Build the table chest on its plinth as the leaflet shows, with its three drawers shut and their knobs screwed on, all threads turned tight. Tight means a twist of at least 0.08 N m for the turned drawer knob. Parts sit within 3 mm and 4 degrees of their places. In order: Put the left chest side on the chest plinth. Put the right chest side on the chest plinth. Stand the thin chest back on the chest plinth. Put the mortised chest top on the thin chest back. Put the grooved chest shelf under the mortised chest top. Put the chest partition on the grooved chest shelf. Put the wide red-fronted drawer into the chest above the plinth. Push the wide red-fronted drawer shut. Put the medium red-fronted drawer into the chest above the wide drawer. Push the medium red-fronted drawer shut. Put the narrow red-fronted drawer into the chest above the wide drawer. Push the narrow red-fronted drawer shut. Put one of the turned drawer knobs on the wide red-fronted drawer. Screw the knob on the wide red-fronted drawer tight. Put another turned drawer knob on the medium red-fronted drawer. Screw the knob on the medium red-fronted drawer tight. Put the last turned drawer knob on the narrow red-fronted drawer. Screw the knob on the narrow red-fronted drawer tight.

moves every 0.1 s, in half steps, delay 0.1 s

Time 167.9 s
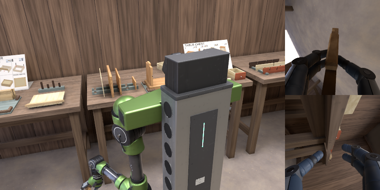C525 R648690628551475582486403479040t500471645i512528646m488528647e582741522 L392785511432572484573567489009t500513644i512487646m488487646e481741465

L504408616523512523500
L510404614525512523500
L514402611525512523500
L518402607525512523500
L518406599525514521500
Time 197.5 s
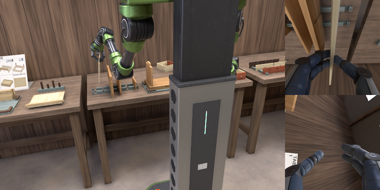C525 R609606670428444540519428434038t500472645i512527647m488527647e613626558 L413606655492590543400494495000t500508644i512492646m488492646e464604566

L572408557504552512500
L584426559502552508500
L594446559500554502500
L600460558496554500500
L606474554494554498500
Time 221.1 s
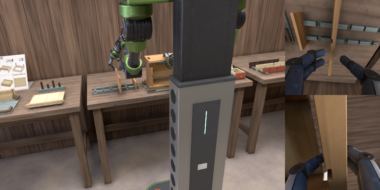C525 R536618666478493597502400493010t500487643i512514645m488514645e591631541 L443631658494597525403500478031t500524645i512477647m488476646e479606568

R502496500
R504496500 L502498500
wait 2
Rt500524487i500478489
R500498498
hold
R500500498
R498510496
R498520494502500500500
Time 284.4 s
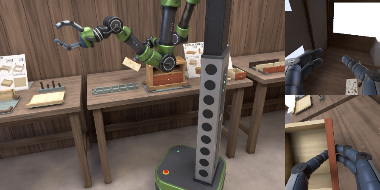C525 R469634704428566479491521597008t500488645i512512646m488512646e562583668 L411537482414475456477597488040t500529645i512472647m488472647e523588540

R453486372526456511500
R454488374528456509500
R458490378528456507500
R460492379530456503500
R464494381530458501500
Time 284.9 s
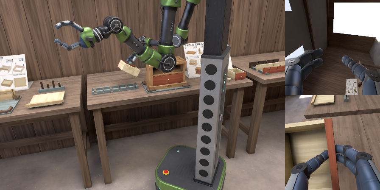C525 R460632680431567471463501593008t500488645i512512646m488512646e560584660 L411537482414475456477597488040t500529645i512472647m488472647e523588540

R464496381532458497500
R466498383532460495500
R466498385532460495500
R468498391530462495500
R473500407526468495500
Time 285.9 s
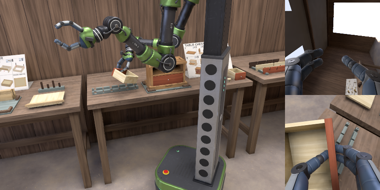C525 R450632649446579471431479569008t500488645i512512646m488512646e551583652 L411537482414475456477597488040t500529645i512472647m488472647e523588540

hold
R502498500498500500500
hold
B498503497
B493510489
B486520478
Rt500529483i500475487m500475487 B479531466
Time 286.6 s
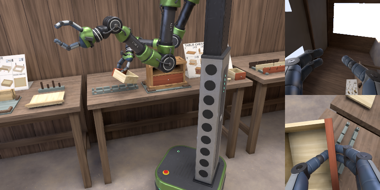C525 R452633649446579471432479570008t500488645i512512646m488512646e553583648 L409537484413474458477597488040t500529645i512472647m488472647e522588537

B473540455
B468548447
B465553442
R500498498 B464556438
B464556438
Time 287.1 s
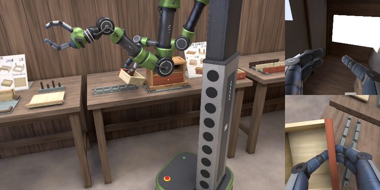C525 R467632641442579481446479581008t500488645i512512646m488512646e568583621 L397537485407474474475597493040t500529645i512472647m488472647e516588518

B465554440
B468549446
B473542453
B478533463
B484523473
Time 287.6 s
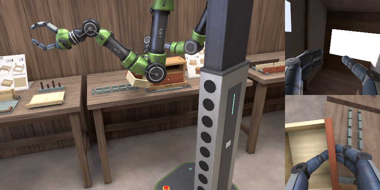C525 R481632630439579493462479590008t500488645i512512646m488512646e576583594 L381537491404475492475597498040t500529645i512472647m488472647e506588502

B491512486
hold
hold
hold
hold
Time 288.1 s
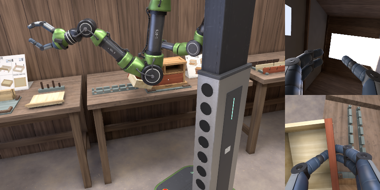C525 R484633629439579495466479592008t500488645i512512646m488512646e577583590 L380537494403474496475597499040t500529645i512472647m488472647e505588500

hold
hold
hold
hold
hold
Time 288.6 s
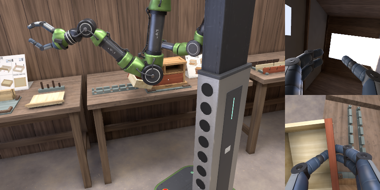C525 R484632628439579495466479592008t500488645i512512646m488512646e577583590 L379537493403475496475597499040t500529645i512472647m488472647e505588499

R512506486502494504500
R521512469508488510500
R534524447511478516500
R544530432517470523500
R551534424519464525500
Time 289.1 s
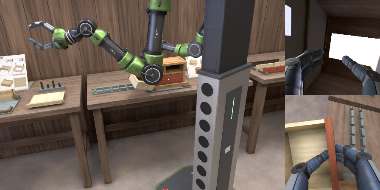C525 R487635624435576494461474588008t500488645i512512646m488512646e582585585 L379537494403475496475597499040t500529645i512472647m488472647e505588500

R553534424521460525500
R553530430521458523500
R550524436521458521500
R550518444521456519500
R548512450521456517500
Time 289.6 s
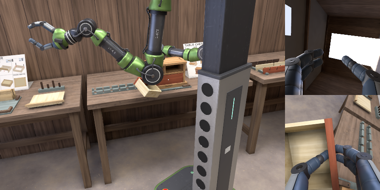C525 R496641610427567486445455571008t500488645i512512646m488512646e594588574 L379537494403475496475597499040t500529645i512472647m488472647e505588500

R546506456521454515500
R543502460522454513500
R541498465522454511500
R541496469522454511500
R541494475522452509500
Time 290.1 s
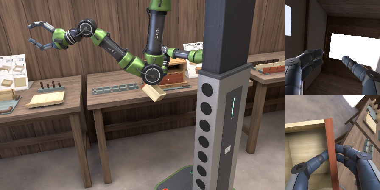C525 R504642602427563473433441544008t500488645i512512646m488512646e600589570 L379537494403475496475597499040t500529645i512472647m488472647e505588500

R543492478522452509500
R541490481522452507500
R543488482522452507500
R543488484522452507500
R545486486522452505500
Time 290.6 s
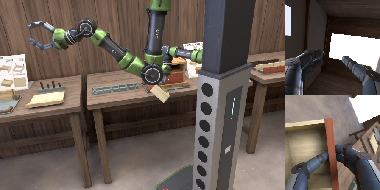C525 R511640598434564460427433513008t500487645i512512646m488512646e603589567 L379537494403475496475597499040t500529645i512472647m488472647e505588500

R544486490522452505500
R546486492522452503500
R548488492522452503500
R550490494522452503500
R550490496522452501500
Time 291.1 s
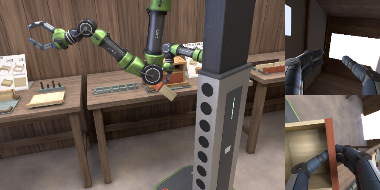C525 R520638595447568450430431480008t500487645i512512646m488512646e605589565 L379537494403475496475597499040t500529645i512472647m488472647e505588500

R550490498522452499500
R552492500524454499500
R552492500524454497500
R554494504524454497500
R554494506524454495500
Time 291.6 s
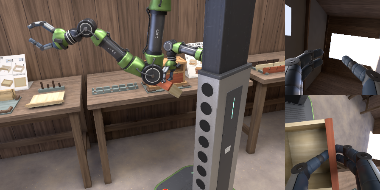C525 R530637595463576447441437450008t500487645i512512646m488512646e609588562 L379537494403475496475597499040t500529645i512472647m488472647e505588500

R554494508526454493500
R552494510526454493500
R552494514526454491500
R551494516526456491500
R551494518528456491500
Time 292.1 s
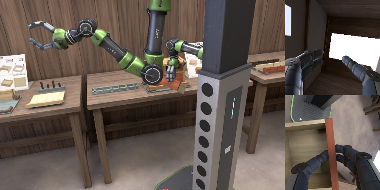C525 R540637597482586452458449425008t500487645i512512646m488512646e613588560 L379537494403475496475597499040t500529645i512472647m488472647e505588500

R551494520528456489500
R549494524530456487500t500529484m500474486
R545492526530458487500
R543490528530458487500
R541488529530460487500
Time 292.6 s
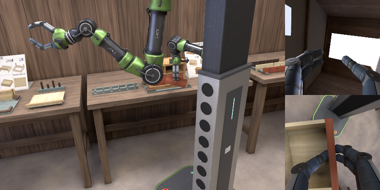C525 R549636602501594467480468408008t500487645i512512646m488512646e618587557 L379537494403475496475597499040t500529645i512472647m488472647e505588500

R537486531533460485500
R535486533533460485500
R531484535533460485500
R529482535533460485500
R525480535533462485500
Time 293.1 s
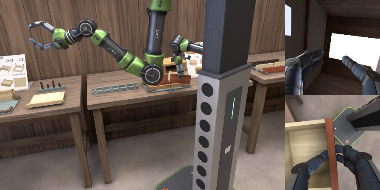C525 R556634609516598489503488401008t500487645i512512646m488512646e624585556 L379537494403475496475597499040t500529645i512472647m488472647e505588500

R523482535531464485500
R515486539524474489500
R506490542516482493500
R501494534
hold
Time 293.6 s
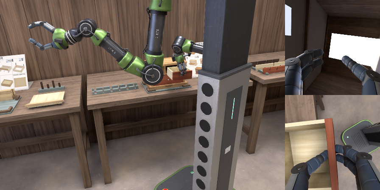C525 R559631617524597508522503403008t500487645i512512646m488512646e626585555 L379537494403475496475597499040t500529645i512472647m488472647e505588500

hold
R502498502
hold
R504498500502500502500
hold
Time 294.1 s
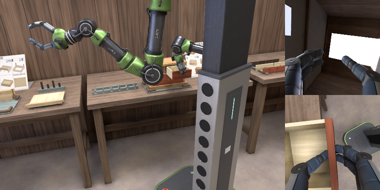C525 R559631618525596510523504403008t500487645i512512646m488512646e625585555 L379537494403475496475597499040t500529645i512472647m488472647e505588500

R502498498
R502498498502500500500
hold
hold
R498500510500502500500
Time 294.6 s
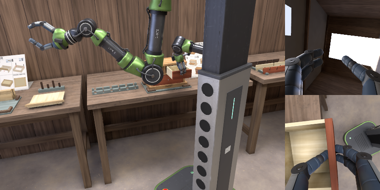C525 R559631618524596510523505403008t500487645i512512646m488512646e626585555 L379537494403475496475597499040t500529645i512472647m488472647e505588500

R495500520
R493500524
R495498522
R495498518500500500500
R497498516
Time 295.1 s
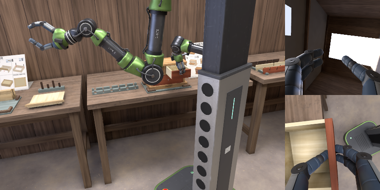C525 R558631622524596510522504403008t500487645i512512646m488512646e622586555 L379537494403475496475597499040t500529645i512472647m488472647e505588500

hold
R502498506
R502498502
hold
hold
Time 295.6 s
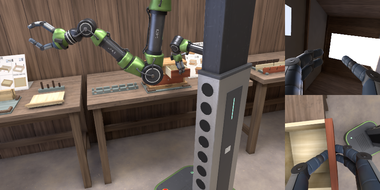C525 R558631624524596509522504403008t500487645i512512646m488512646e621586556 L379537494403475496475597499040t500529645i512472647m488472647e505588500

hold
hold
hold
R504498500
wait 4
R497500516
R495500536
R488498556
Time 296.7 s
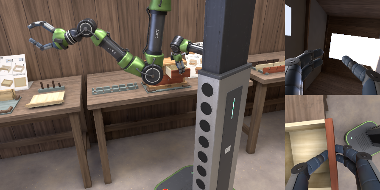C525 R558631625524596509522504403008t500487645i512512646m488512646e620586556 L379537494403475496475597499040t500529645i512472647m488472647e505588500

R486498566
R486498564
R488498556500500500500t500523488i500481491m500480490
R495498538t500508497i500493498m500493498
R497498522t500499500i500501500m500501500
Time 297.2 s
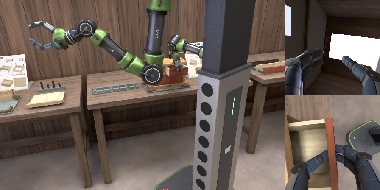C525 R555631636525597509522503403008t500487645i512512646m488512646e611588560 L379537494403475496475597499040t500529645i512472647m488472647e505588500

Rt500498500i500502500m500502500
Rt500497500i500503500m500503500
Rt500496500i500504500m500504500
Rt500493500i500508500m500508500
hold
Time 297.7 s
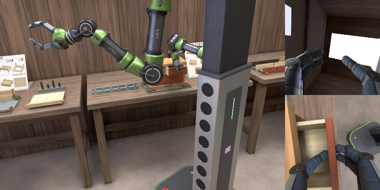C525 R555631638525596509522503403017t500482646i512516647m488516647e610588561 L379537494403475496475597499040t500529645i512472647m488472647e505588500

Ri500504500m500504500
R502496498
R502478498
R504456494502500500500t500505500i500495500m500496500
R507442478510502502500i500494500m500495500
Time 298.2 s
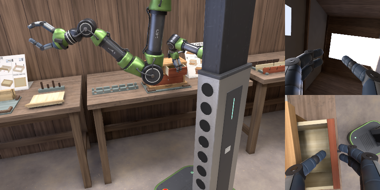C525 R555630638525597509522504403027t500477646i512521647m488521647e610588561 L379537494403475496475597499040t500529645i512472647m488472647e505588500

R509444458522504503500t500506500m500495500
R514464438534504505500t500506500i500494500m500495500
R516486431542504507500t500506500i500494500m500495500
R516508433546502510500t500506500i500494500m500495500
R516524443548502512500t500506500i500494500m500495500
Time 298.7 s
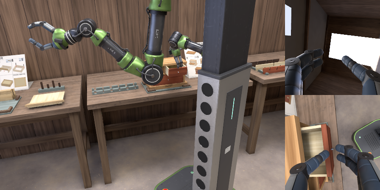C525 R556622630523594525520521404010t500486646i512513647m488514647e624585556 L379537494403475496475597499040t500529645i512472647m488472647e505588500

R515532459548500512500t500506500i500494500m500495500
R515536473548498514500t500506500i500494500m500495500
R517536485547496516500m500495500
R516534493547494516500m500495500
R518532499547492518500t500508496i500493497m500494498
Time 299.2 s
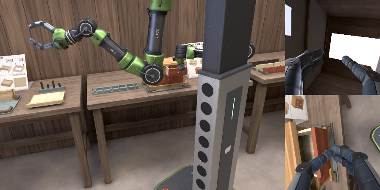C525 R559628623515583554517551416000t500494646i512505647m488507647e638581561 L379537494403475496475597499040t500529645i512472647m488472647e505588500

R520530507547492518500t500513493i500489494m500491495
R520528513545490518500t500516491i500486493m500488494
R519526517545488518500t500518489i500484492m500486493
R519522519543488518500t500514492i500487494m500489495
R517520521541486517500t500508497i500493497m500494498
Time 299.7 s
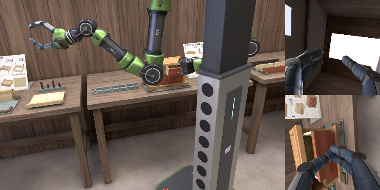C525 R562633626503564577514576437000t500499643i512502646m488503645e643579564 L380537494403475496475597499040t500529645i512472647m488472647e505588500

R511514528530490513500t500501500i500498499m500501500
R503510536520492509500t500499501i500501500m500502501
R496504546t500499500
R490502552
R488500556
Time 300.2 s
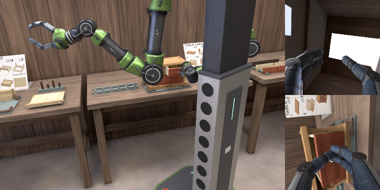C525 R563635633494550586512586451000t500496645i512504646m488505646e640580558 L380537494403475496475597499040t500529645i512472647m488472647e505588500

R488500560i500498499
R488500564
R488500564m500499499
R490500558
R490498548
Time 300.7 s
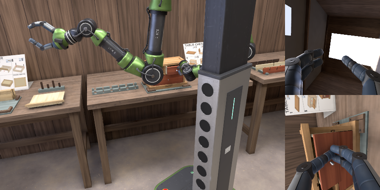C525 R560636644494550587512586451000t500496644i512504646m488505646e631582551 L379537494403475496475597499040t500529645i512472647m488472647e505588500

R495498536m500499500
R495498528
R497500522
R497500518
hold
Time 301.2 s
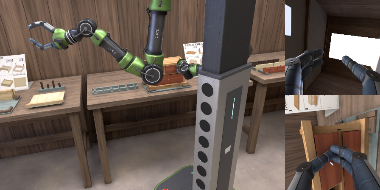C525 R559636651494550587512586451000t500496644i512504646m488505646e627584550 L379537494403475496475597499040t500529645i512472647m488472647e505588500

hold
Rt500505497i500495498m500495498
Rt500515490i500486493m500486493
Rt500519488i500483491m500483492
Rt500512493i500489495m500489495
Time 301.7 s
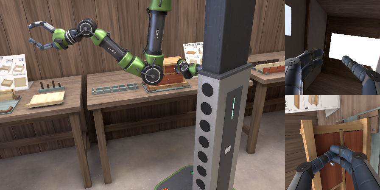C525 R558636652494550587512586451000t500499642i512502646m488503645e626584550 L379537494403475496475597499040t500529645i512472647m488472647e505588500

Rt500505498i500494498m500495498
R504498494t500499501i500499500m500501500
R507500476t500497501i500501500m500502500
R511500458494500500500t500497500i500502500m500503500
R510502448482500497500t500490501i500509501m500508501
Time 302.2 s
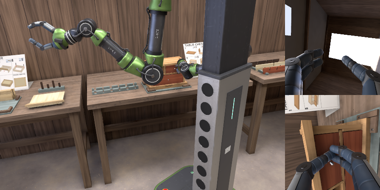C525 R559636649494550586512586451000t500497643i512504646m488505645e628583550 L379537494403475496475597499040t500529645i512472647m488472647e505588500

R508504448470500495500t500480502i500519502m500516502
R504506458460500495500t500476502i500521501m500519501
R499508468454498492500t500483501i500517500
R495506474452498492500
R495506478452496492500t500498500i500504500
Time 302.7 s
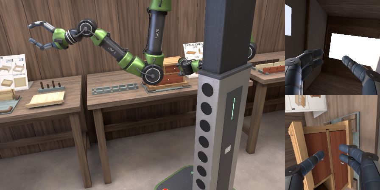C525 R559637641496569572515571432035t500473645i512525647m488524647e634581549 L380537494403474496474597499040t500529645i512472647m488472647e505588500

R495506480454496494500i500501500
R495506482458498494500
R495504484466498497500t500501500
R496502488474498497500i500499500
Rt500501500
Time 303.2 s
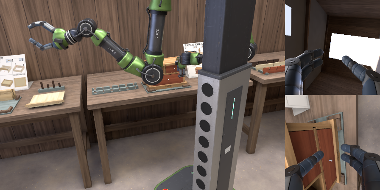C525 R558639637498586552518551416036t500473645i512526647m488525647e633581547 L379537494403475496475597499040t500529645i512472647m488472647e505588500

hold
hold
hold
hold
hold
B499498500
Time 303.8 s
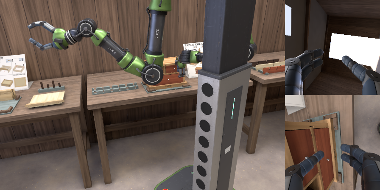C525 R558639637498587549519548414035t500473645i512526647m488525647e632581547 L379537494403475496475597499040t500529645i512472647m488472647e505588500

B496492500
B493485500
B490478500
B486471500
B483463500
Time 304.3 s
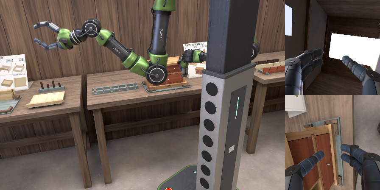C525 R567639639499587549519548414035t500473645i512526647m488525647e641581549 L388537496403475496475597499040t500529645i512472647m488472647e514588502

B480457500
B477452499
B475447499
B473443500
B472439500
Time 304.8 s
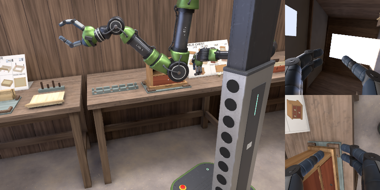C525 R595639645499587549519548414035t500473645i512526647m488525647e669581555 L416537502403475496475597499040t500529645i512472647m488472647e542588508

B470436500
B469434499
B468433499
B468432499
B468432500
